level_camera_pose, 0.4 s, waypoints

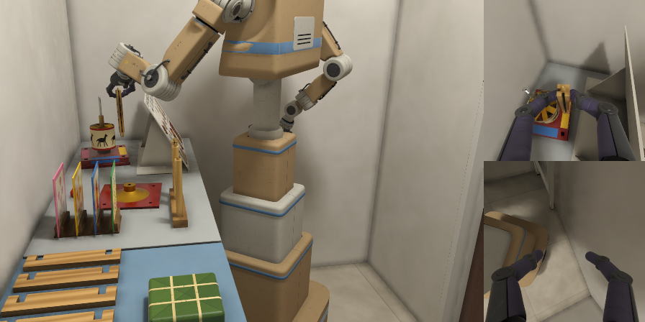R 147 603 1878, -35 92 19, 22 -12 97, 69, tips 0 -43 146, 0 42 147. L -460 305 1641, -38 65 66, 87 0 50, 11, tips 0 14 145, 0 -14 146. Base. Camera 1341, 1 32 95, 100 -2 0
R537651719465592519522488597069t500500500i500500500 L385576660462565566587500550011t500500500i500500500 B500500500

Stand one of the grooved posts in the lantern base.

Rt500499500 L379582675473564572594500535000t500472483i500543470 B501500499
